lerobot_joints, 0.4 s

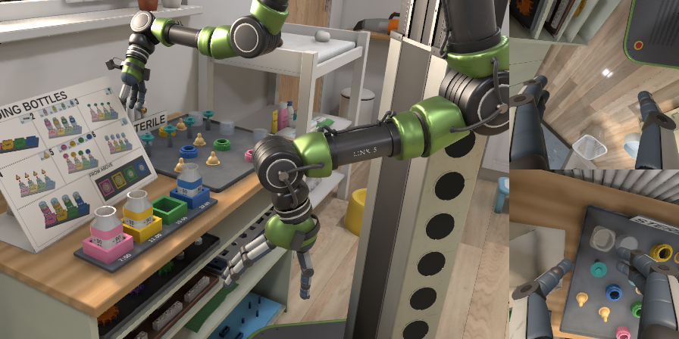R joints 39 19 74 39 -95 71, 531 -492 149, 16 -10 -98, -37 -93 3, 64, tips 0 -41 145, 12 40 146, -12 40 146. L joints 0 -29 107 0 -100 0, 258 219 48, 30 0 -95, -95 0 -30, 126, tips 0 75 145, 12 -74 147, -12 -74 147. Torso joints 713. Base. Camera 429 911 592, -18 -89 -41, -98 17 5
{"right_j1.pos": 38.9, "right_j2.pos": 18.7, "right_j3.pos": 74.1, "right_j4.pos": 39.3, "right_j5.pos": -95.1, "right_j6.pos": 71.5, "right_grip.pos": 51, "right_thumb_x.pos": 0.0, "right_thumb_y.pos": -41.0, "right_thumb_z.pos": 145.2, "right_index_x.pos": 11.5, "right_index_y.pos": 39.8, "right_index_z.pos": 146.3, "right_middle_x.pos": -11.5, "right_middle_y.pos": 39.8, "right_middle_z.pos": 146.4, "left_j1.pos": -0.3, "left_j2.pos": -29.3, "left_j3.pos": 107.4, "left_j4.pos": 0.2, "left_j5.pos": -100.4, "left_j6.pos": 0.1, "left_grip.pos": 100, "left_thumb_x.pos": 0.0, "left_thumb_y.pos": 75.2, "left_thumb_z.pos": 145.4, "left_index_x.pos": 11.5, "left_index_y.pos": -74.1, "left_index_z.pos": 146.5, "left_middle_x.pos": -11.5, "left_middle_y.pos": -74.1, "left_middle_z.pos": 146.5, "t1.pos": 713.1, "forward.pos": 0.0, "left.pos": 0.0, "turn_left.pos": 0.0}

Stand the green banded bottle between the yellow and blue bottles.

{"right_j1.pos": 40.1, "right_j2.pos": 23.9, "right_j3.pos": 66.0, "right_j4.pos": 40.7, "right_j5.pos": -87.1, "right_j6.pos": 87.7, "right_grip.pos": 51, "right_thumb_x.pos": 0.0, "right_thumb_y.pos": -41.3, "right_thumb_z.pos": 145.2, "right_index_x.pos": 11.5, "right_index_y.pos": 40.1, "right_index_z.pos": 146.4, "right_middle_x.pos": -11.5, "right_middle_y.pos": 40.2, "right_middle_z.pos": 146.4, "left_j1.pos": -0.3, "left_j2.pos": -29.3, "left_j3.pos": 107.4, "left_j4.pos": 0.2, "left_j5.pos": -100.4, "left_j6.pos": 0.1, "left_grip.pos": 100, "left_thumb_x.pos": 0.0, "left_thumb_y.pos": 75.2, "left_thumb_z.pos": 145.4, "left_index_x.pos": 11.5, "left_index_y.pos": -74.1, "left_index_z.pos": 146.5, "left_middle_x.pos": -11.5, "left_middle_y.pos": -74.1, "left_middle_z.pos": 146.5, "t1.pos": 713.1, "forward.pos": -0.1, "left.pos": 0.0, "turn_left.pos": 0.0}
